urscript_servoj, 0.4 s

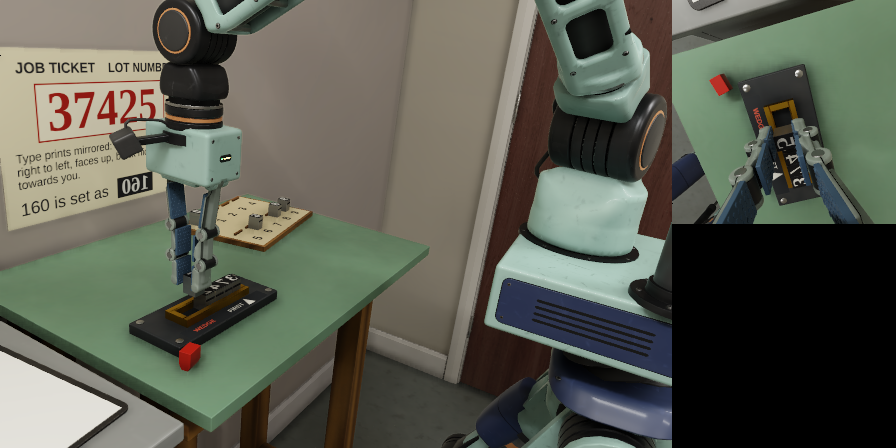R joints -75 46 -55 101 45 57 93, 437 291 79, 0 0 -100, 100 -2 0, 20. Torso joints 367. Base. Camera 8 758 377, 42 -84 -33, -87 -48 10
servoj([-1.3060, 0.8068, -0.9656, 1.7664, 0.7850, 0.9990, 1.6215])
rq_move(218)
set_torso([0.367])
set_base([0.000, 0.000, 0.0000])

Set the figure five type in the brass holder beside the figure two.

servoj([-1.2868, 0.8323, -0.9357, 1.7739, 0.8094, 0.9656, 1.6049])
rq_move(236)
